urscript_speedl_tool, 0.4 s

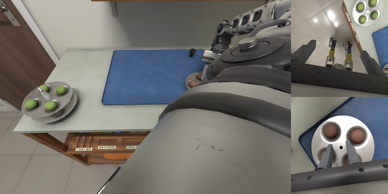R 296 419 441, -17 89 -43, -93 0 37, 31. L -395 47 106, 0 100 0, 63 0 78, 110. Base. Head -51 52. Camera 480, 0 79 62, 100 0 0

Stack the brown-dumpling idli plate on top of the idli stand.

speedl(in_tool([-0.023, 0.000, 0.048, 0.00, 0.00, -0.01]), a=5) # right
rq_move(183) # right
speedl(in_tool([0.000, 0.000, 0.000, 0.00, 0.00, 0.00]), a=5) # left
rq_move(0) # left
set_base([0.000, 0.000, 0.000])
set_head([0.00, 0.00])
